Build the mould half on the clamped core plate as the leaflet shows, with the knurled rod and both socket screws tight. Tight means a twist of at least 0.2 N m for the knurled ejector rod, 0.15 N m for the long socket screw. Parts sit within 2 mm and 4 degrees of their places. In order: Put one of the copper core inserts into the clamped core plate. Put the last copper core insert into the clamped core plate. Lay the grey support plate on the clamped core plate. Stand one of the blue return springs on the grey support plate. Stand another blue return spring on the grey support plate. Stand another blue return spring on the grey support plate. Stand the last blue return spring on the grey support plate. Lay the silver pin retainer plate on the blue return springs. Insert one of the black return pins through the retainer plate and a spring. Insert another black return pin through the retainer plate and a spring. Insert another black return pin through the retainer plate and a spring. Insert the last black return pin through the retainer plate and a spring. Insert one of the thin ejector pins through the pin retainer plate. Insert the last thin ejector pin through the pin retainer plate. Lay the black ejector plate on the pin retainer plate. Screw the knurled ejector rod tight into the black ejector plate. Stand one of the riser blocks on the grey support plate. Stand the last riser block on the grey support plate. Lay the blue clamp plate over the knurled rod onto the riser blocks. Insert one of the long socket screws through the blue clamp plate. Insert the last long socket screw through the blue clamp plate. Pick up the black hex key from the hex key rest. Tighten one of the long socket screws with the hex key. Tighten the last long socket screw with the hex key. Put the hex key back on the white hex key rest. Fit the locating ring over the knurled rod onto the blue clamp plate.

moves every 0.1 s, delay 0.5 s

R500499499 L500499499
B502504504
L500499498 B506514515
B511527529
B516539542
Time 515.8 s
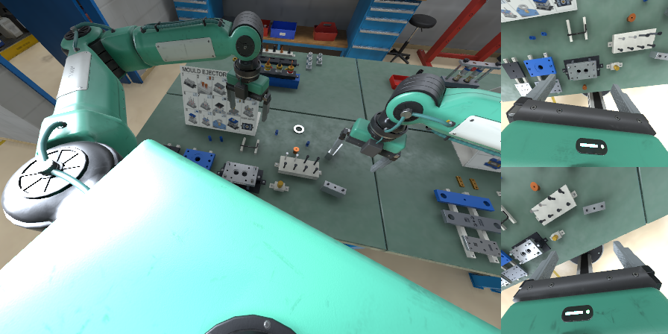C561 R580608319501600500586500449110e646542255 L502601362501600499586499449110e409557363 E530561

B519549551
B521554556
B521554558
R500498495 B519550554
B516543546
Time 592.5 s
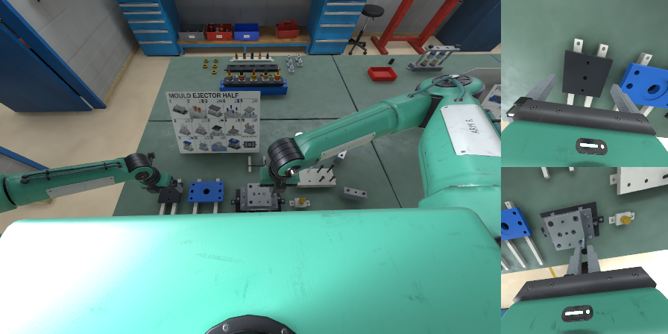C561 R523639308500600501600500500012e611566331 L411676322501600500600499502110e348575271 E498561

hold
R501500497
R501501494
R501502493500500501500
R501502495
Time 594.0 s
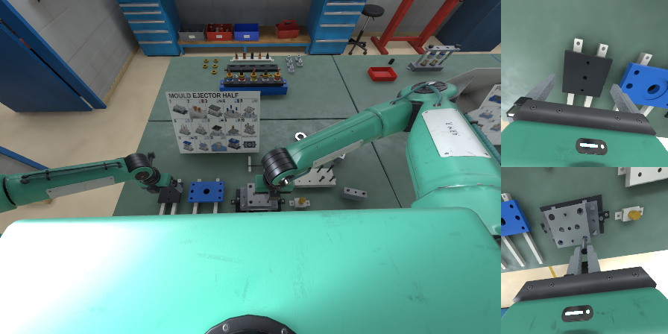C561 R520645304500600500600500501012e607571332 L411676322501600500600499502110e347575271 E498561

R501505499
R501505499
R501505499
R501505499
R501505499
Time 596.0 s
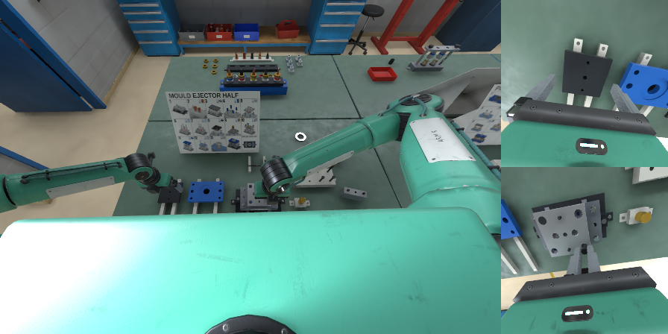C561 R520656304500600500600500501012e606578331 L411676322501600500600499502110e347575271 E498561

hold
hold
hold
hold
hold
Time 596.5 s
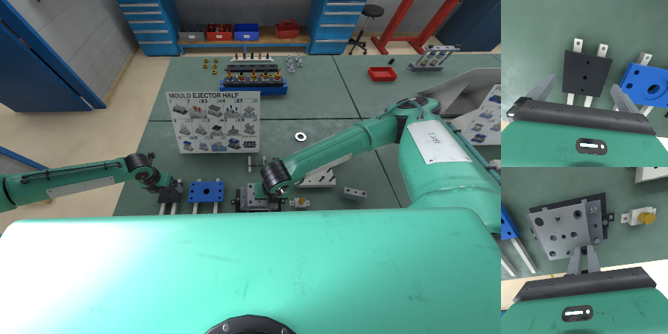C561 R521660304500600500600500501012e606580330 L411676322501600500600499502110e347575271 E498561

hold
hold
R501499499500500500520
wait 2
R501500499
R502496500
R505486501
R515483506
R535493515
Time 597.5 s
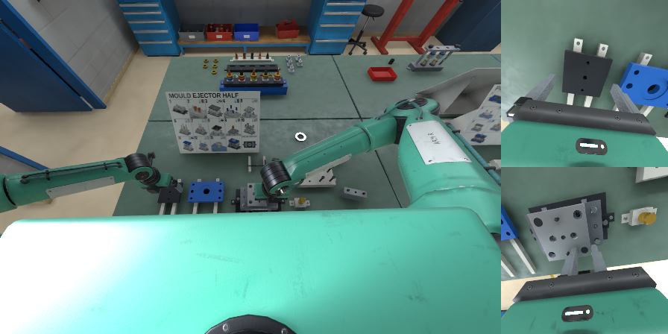C561 R521660304500600500600500501032e606580330 L411676322501600500600499502110e347575271 E498561

R552503522
R559507526e557478466
R560508527500501500500e551479463
R558508527e544482462
R558508527e540484461
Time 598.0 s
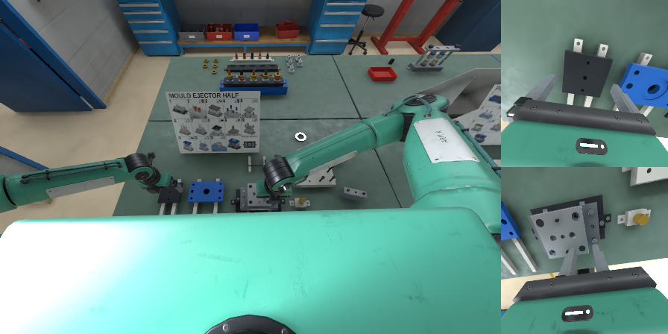C561 R524656306500600500600500501032e610577329 L411676322501600500600499502110e348575271 E498561

R558507527e533486463
R555507525
R547506521
R537505516
R526503511
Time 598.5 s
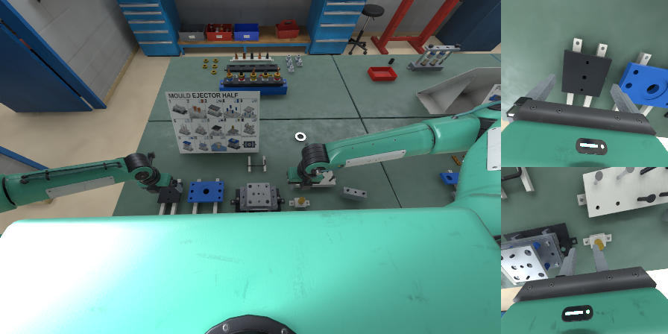C561 R553659320499600500600501501032e638566310 L410676322500600500600500502110e347575271 E498561

R515501507
R507500503
R504500501
hold
hold
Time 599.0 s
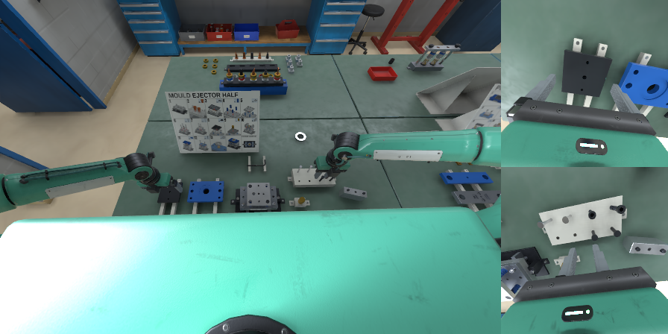C561 R581663332499600500600501501032e651561293 L410676322500600500600500502110e347575271 E498561

hold
hold
hold
R499499499
hold
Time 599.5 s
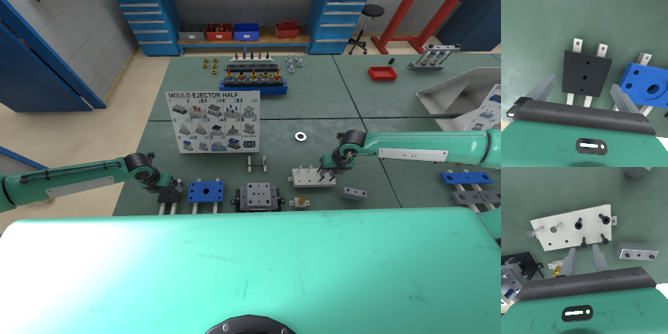C561 R586663335500600500600500500032e653560291 L411676322500600500600500502110e347575271 E498561

hold
R499506499
R499513499
R500514499
R500512499
R500507499
R500503499
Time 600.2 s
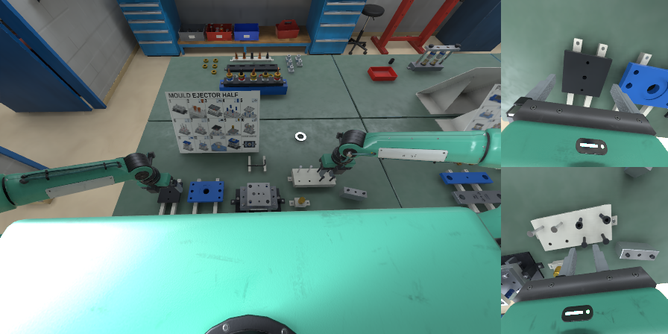C561 R585663335500600500600500500032e652560291 L411676322500600500600500502110e347575271 E498561

L500499499
hold
hold
R500499499500500500468
hold
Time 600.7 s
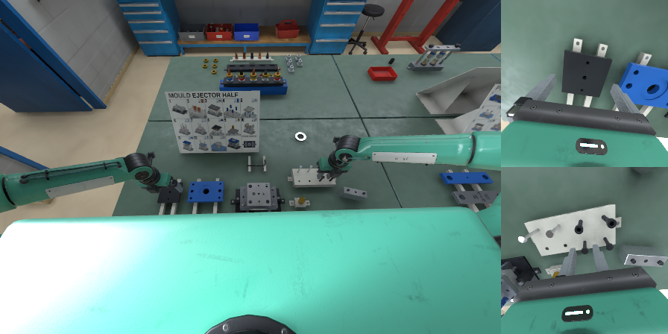C561 R585670335500600500600500500032e651563293 L411676322500600500600500502110e347575271 E498561

hold
hold
R500493499
R500483499e502491498
R498474499e503487497
R494469498
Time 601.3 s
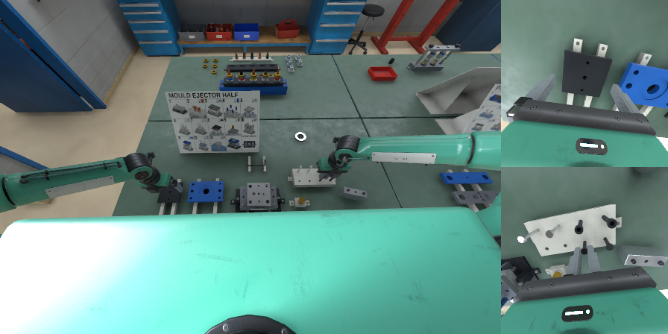C561 R585670335500600500600500500013e651563293 L410676322500600500600500502110e347575271 E498561

R480470495
R459475492
R444480489
R439482488e467501544
R438481488500500500500e462499546
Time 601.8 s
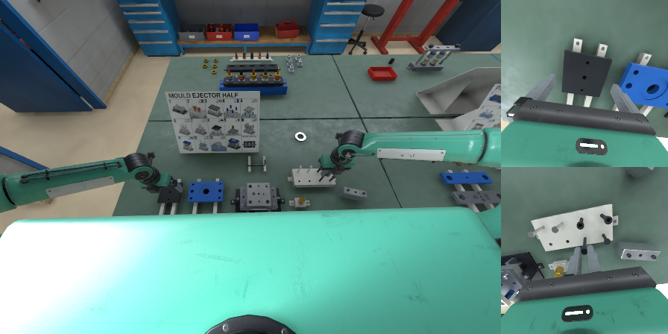C561 R584662334500600500600500500013e652560292 L410676322500600500600500502110e347575271 E498561

R440481487e457498545
R440481487
R442481488
R446483488
R454486490
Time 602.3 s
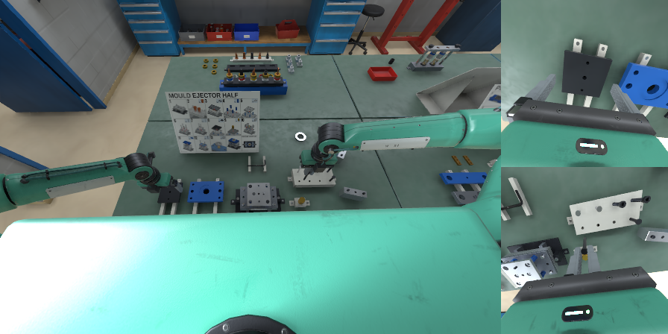C561 R559650330500600500600500500013e643559305 L411676323500600500600500502110e347575271 E498561

R467492492
R483503495
R495508498
R500505499
R501502499
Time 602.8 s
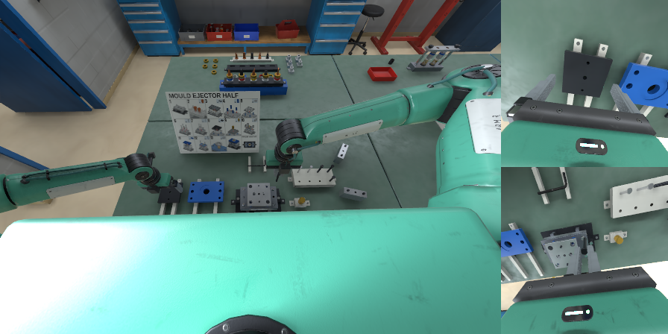C561 R528641324501600500600499500013e619559327 L411676322500600500600500502110e348575271 E498561

hold
hold
hold
hold
hold
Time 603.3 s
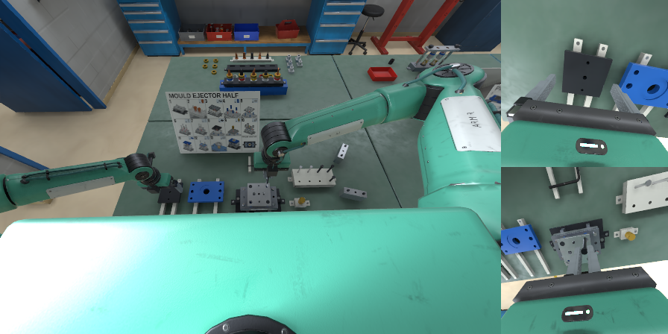C561 R520642323500600500600500500013e609561332 L411676322500600500600500502110e347575271 E498561

hold
R503499499
hold
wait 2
R501500498
R501501496
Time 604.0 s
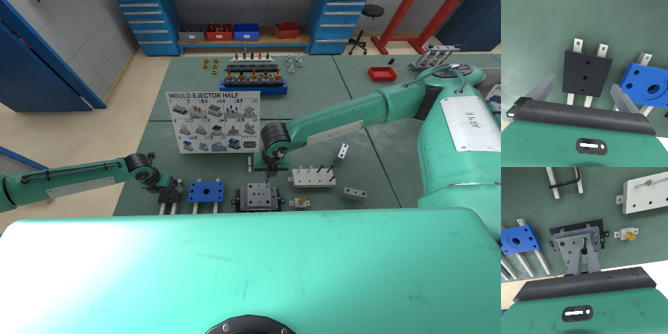C561 R520642323500600500600500500013e609561332 L411676322500600500600500502110e347575271 E498561

R500501494
R500501493500500501500
R501502494
R502504497
R501505499
R501504499e500499501
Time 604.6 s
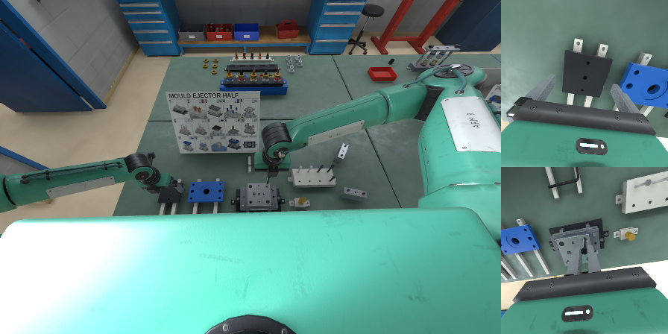C561 R521642322500600500600500500013e609562332 L411676322501600500600499502110e347575271 E498561

R501503499
R501502499
R501502499
R501503499
R501503499
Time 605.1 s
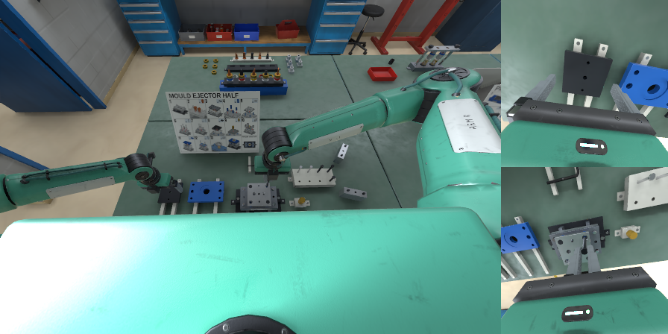C561 R520644321499600500600501500013e609563332 L411676322501600500600500502110e347575271 E498561

R501504499
R501505499
R501505499
R501505499
R501505499
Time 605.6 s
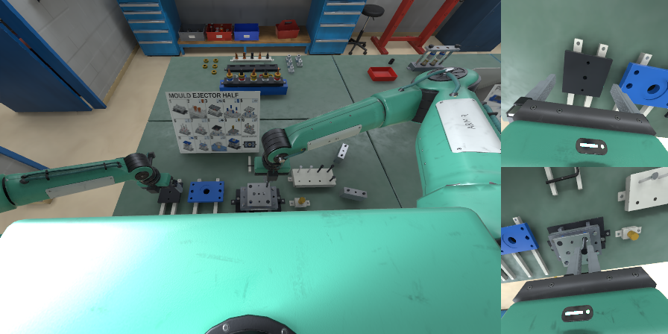C561 R520646321499600500600501500013e609563332 L411676322501600500600499502110e347575271 E498561

R501505499
R501504499
R501504499
R501505499
R501505499
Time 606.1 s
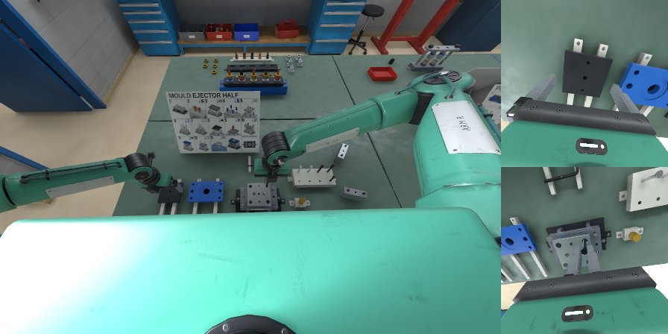C561 R520649321499600500600501500013e608566332 L411676322501600500600499502110e347575271 E498561

R502505499
R502505499
R501505499
R501505499
R501505499
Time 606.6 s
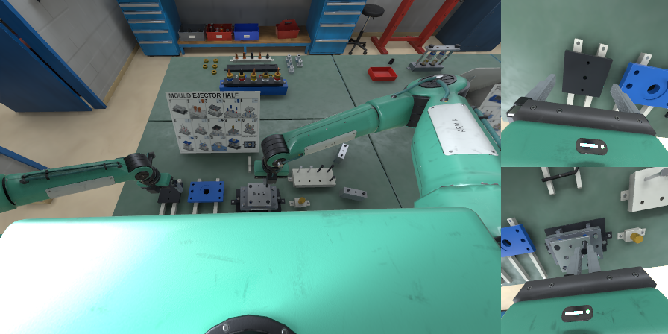C561 R520652321499600500600501500013e608567332 L411676322501600500600499502110e347575271 E498561

R501505499
R501505499
R501505499
R501505499
R501505499
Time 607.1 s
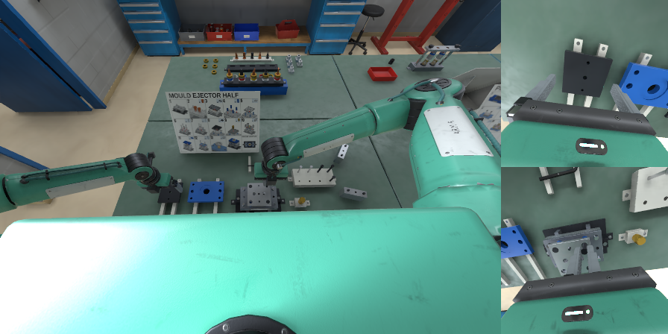C561 R521655321499600500600501500013e608569332 L411676322501600500600499502110e347575271 E498561

R501504499
R501503499
R501502499
hold
hold
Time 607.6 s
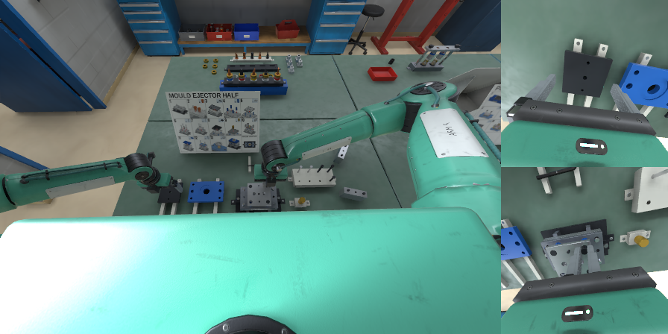C561 R521658321499600500600501500013e607571332 L411676322501600500600499502110e347575271 E498561

hold
R501499499500500500520
hold
hold
hold
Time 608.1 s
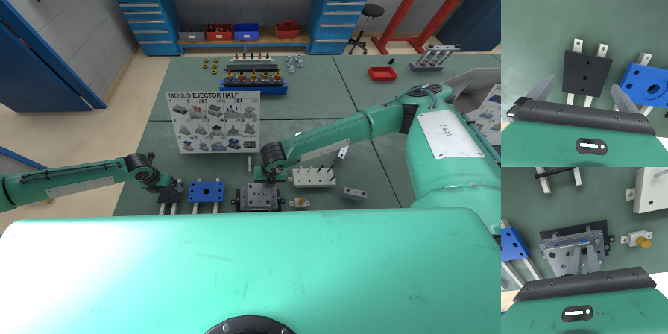C561 R521660321499600500600501500013e607572332 L411676322501600500600499502110e347575271 E498561

R502495499
R504485500
R514483502
R535492506
R553502509
R560506510e550488468
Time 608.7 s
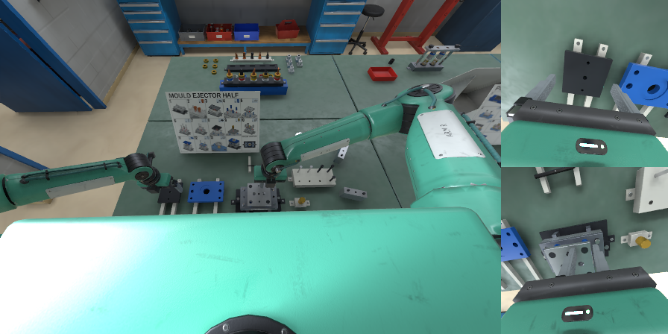C561 R521660321500600500600500500033e607572332 L411676322501600500600499502110e347575271 E498561

R561507510e548486465
R560506511e544489462
R559506511e541490460
R559506510e535489461
R559506510500499499500
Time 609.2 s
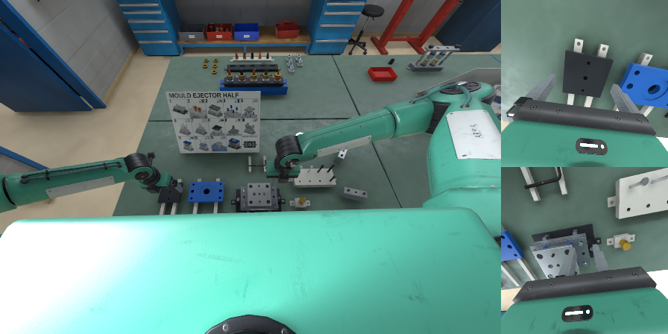C561 R534656323499600500600501500033e621567325 L411676322501600500600499502110e348575271 E498561

R558506511
R553506509501500499500
R544504508
R535503506
R523502504
